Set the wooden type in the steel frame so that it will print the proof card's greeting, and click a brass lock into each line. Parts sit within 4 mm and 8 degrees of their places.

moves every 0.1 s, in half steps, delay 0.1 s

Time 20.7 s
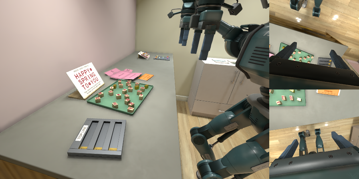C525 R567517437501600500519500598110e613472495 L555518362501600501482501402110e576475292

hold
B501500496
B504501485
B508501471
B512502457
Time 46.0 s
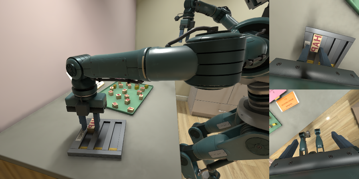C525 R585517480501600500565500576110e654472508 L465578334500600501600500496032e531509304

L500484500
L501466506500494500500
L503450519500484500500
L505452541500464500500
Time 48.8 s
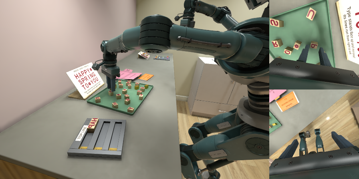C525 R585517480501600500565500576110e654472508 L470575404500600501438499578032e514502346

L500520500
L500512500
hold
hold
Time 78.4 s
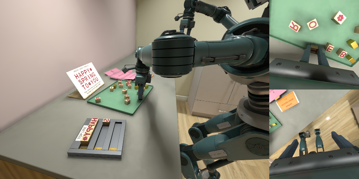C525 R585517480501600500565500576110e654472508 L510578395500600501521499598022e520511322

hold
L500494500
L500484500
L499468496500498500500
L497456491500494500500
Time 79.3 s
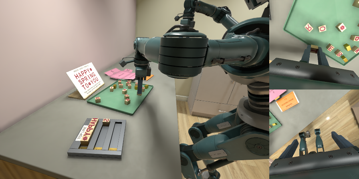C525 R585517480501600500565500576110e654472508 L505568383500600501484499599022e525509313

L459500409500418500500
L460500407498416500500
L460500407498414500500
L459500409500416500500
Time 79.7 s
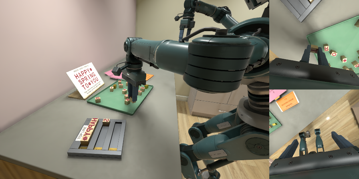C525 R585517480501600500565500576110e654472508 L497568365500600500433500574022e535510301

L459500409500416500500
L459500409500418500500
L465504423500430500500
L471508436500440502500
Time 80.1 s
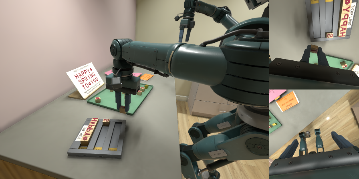C525 R585517480501600500565500576110e654472508 L489568344500600501402500518022e542511294

L483520458498460502500
L491528480500482500500
L495524493500494500500
L498516500
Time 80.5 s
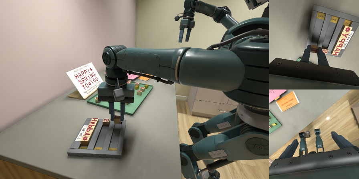C525 R585517480501600500565500576110e654472508 L487573340500600500400499504022e544510293

L502508502
hold
L500500500
hold
hold
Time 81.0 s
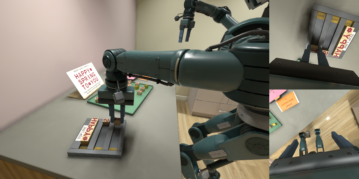C525 R585517480501600500565500576110e654472508 L487574340499600500400499504022e544510293

L501502504
L503504509
L503506509500500498500
L501508504
L500510502
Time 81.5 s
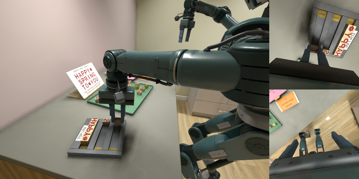C525 R585517480501600500565500576110e654472508 L487575342500600500400500504022e543510293

L500512502
L499510504
L499508504500500500510
hold
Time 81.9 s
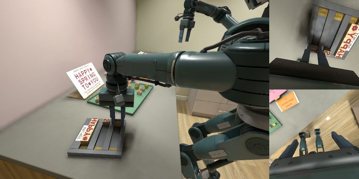C525 R585517480501600500565500576110e654472508 L487577342500600500400500504023e542511294

hold
hold
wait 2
L500494500
L502484502
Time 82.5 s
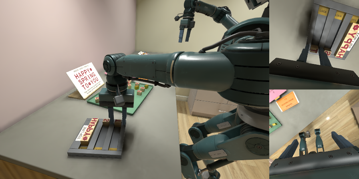C525 R585517480501600500565500576110e654472508 L487577342500600500400500504032e542511294

L502466513500506500500
L501452527500516500500
L504454556500532500500
L509462585500550500500
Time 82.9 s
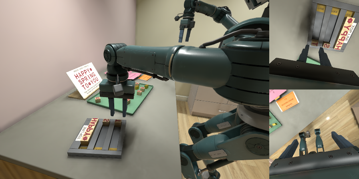C525 R585517480501600500565500576110e654472508 L487568349500600500401500517032e539510296

L511480608500564500500
Re498500500 L513494622500572500500e439490566
L512504626500574500500
L511508622500572500500
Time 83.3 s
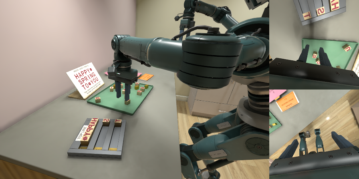C525 R585517480501600500565500576110e654472508 L489566375500600500423500564032e527509310

L513524606500562500500
L509530585502550500500
L505526552502532500500
L503516527500516500500
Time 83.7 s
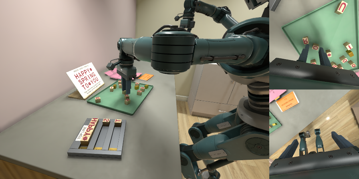C525 R585517480501600500565500576110e654472508 L491571394500600500454500589032e519509325

L500508510500506500500
hold
L500500498
hold
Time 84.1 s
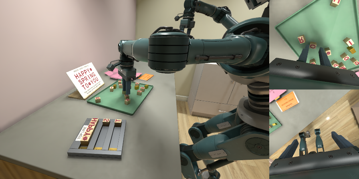C525 R585517480501600500565500576110e654472508 L491572394500600500456500590032e519510326

L500500498
L501508496500498500500
L501518494502496500500
L501524496
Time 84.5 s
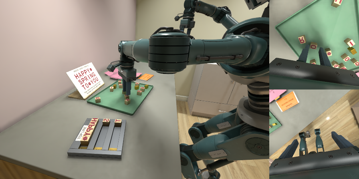C525 R585517480501600500565500576110e654472508 L492574394500600500454500589032e519510325

L500524498500500500500
L500518500
L500512502
hold
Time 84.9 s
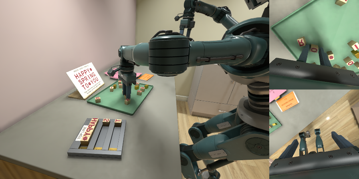C525 R585517480501600500565500576110e654472508 L492578393500600500454500589032e519511325

L500502500
L500500500500500500479
hold
L500500498
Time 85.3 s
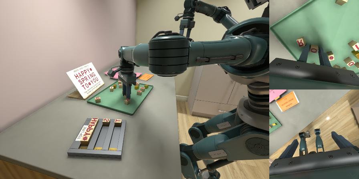C525 R585517480501600500565500576110e654472508 L492578393500600500454500589024e519511325

hold
hold
hold
L500494500
L500484500
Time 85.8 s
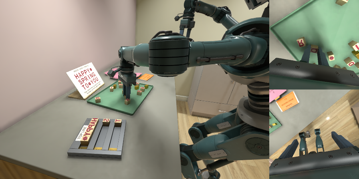C525 R585517480501600500565500576110e654472508 L492578393500600500454500589022e519511325

L499468496500498500500
L498456487500492500500
L495458459500478500500
L493468428500462500500
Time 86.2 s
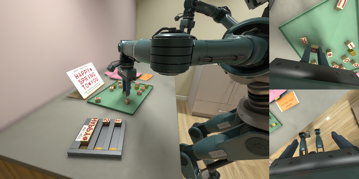C525 R585517480501600500565500576110e654472508 L491569387500600500444500583022e521510321

L489484390500442500500
L486494363500428500500
L484498353500420500500
L485500355498422500500
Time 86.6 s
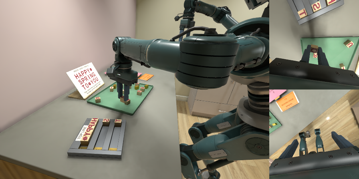C525 R585517480501600500565500576110e654472508 L489567362500600501412499548022e534510302

L487504368498430500500
L489510390500442500500
L492520432500464500500
Re498500500 L496528465498480500500e514508490
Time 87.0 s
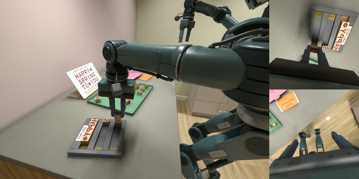C525 R585517480501600500565500576110e654472508 L487570338500600501400500507022e545510292

L498524487
L498516498
hold
hold
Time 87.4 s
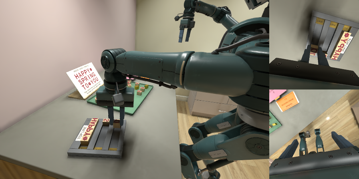C525 R585517480501600500565500576110e654472508 L487574337500600500400500504022e545511292

hold
L502502502
L501508504502500500500
L501510504
L502510502
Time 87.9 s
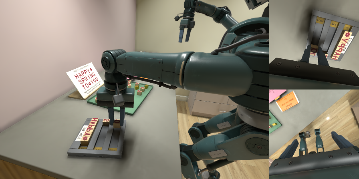C525 R585517480501600500565500576110e654472508 L487575337500600500400500504022e545511292

L502510502
L500510502
L500512502
L501510504
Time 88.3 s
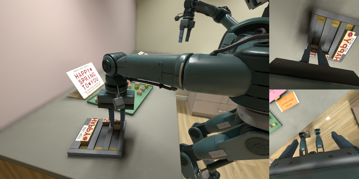C525 R585517480501600500565500576110e654472508 L487577338500600501400500504022e545511292

L501504504500500498510
L500502502
L500502500500500500500
hold
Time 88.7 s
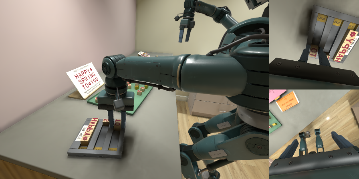C525 R585517480501600500565500576110e654472508 L487578338500600501400500504032e544511292

hold
hold
L500492500
L500484500500502500500
L501466508500506500500
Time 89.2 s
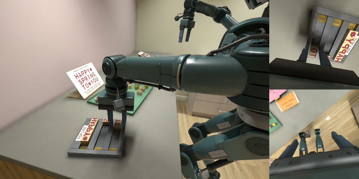C525 R585517480501600500565500576110e654472508 L487576338500600501400500504032e545511292

L501450518500514500500
L501450541500534500500
L503462563500554500500
L504478582500570500500
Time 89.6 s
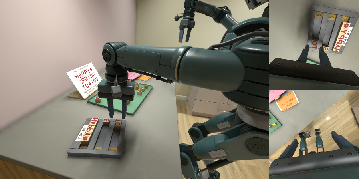C525 R585517480501600500565500576110e654472508 L487567347500600501404500529032e541511295

L503492594500578500500
L505500598500582500500
L504500600500584500500
Re498500500 L503500598500582500500e452490563
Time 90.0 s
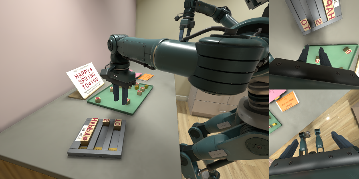C525 R585517480501600500565500576110e654472508 L488565368500600500438500579032e530510306

L504500600500584500500e453488569
L505500596500582502500e459490568
L505502598500582500500
L503506596500582500500
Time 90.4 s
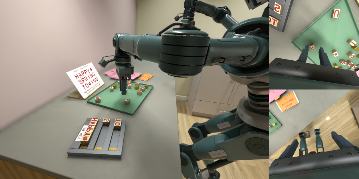C525 R585517480501600500565500576110e653472508 L489565387500600500489500599032e520508323

L503510594502580500500
L504520582502570500500
L504530566500556500500
L503526541500534500500
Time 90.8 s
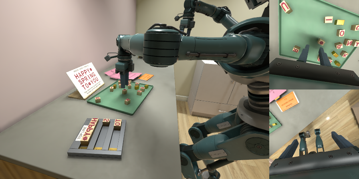C525 R585517480501600500565500576110e654472508 L489569406501600500544500590032e515509339

L501516518502516500500
L499506506502506500500
hold
hold
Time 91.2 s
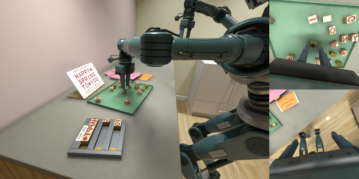C525 R585517480501600500565500576110e654472508 L489572410501600500555500584032e514510341

hold
L499510496500502502500
L499518492
L501524492500502500500
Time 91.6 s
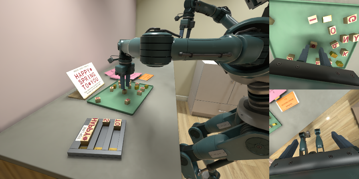C525 R585517480501600500565500576110e654472508 L489574409500600500556500583032e514511340

L500524498
L498518500
L498512500
L500506500
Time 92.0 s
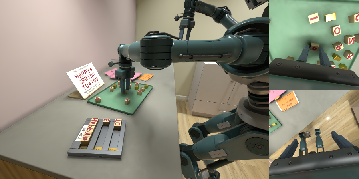C525 R585517480501600500565500576110e654472508 L489578409500600500556500583032e514512340

hold
hold
L500500500500500500479
hold
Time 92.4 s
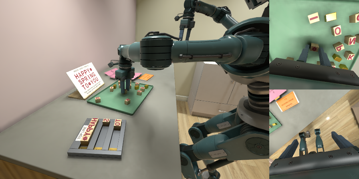C525 R585517480501600500565500576110e654472508 L489578409500600500556500583027e514512340

hold
hold
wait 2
L500494500
L500484500
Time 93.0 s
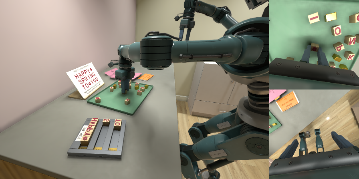C525 R585517480501600500565500576110e654472508 L489578409500600500556500583022e514512340

L500468498500502502500
L500456488500504502500
Re502500500 L496458465500512500500e508478467
L495468438500524498500
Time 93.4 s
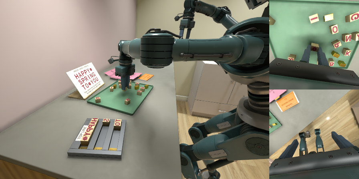C525 R585517480501600500565500576110e654472508 L489571407499600500558500581022e515509336

L496484408500534500500
L495494383498544500500
L494500373498548500500
L493500369498548500500
